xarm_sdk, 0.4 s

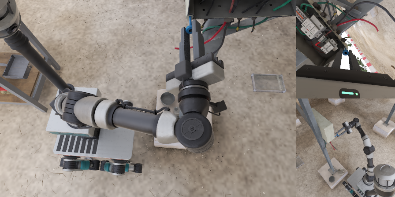R 526 64 1119, -2 100 0, -69 -2 -72, 24. Camera 465 -306 1498, -8 41 -91, 100 8 -5
arm.set_servo_cartesian([526.2, 64.0, 1119.1, -90.0, 44.0, 1.3])
arm.set_gripper_position(159)

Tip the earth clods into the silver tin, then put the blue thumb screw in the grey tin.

arm.set_servo_cartesian([526.9, 60.4, 1118.0, -90.0, -1.8, 1.3])
arm.set_gripper_position(97)
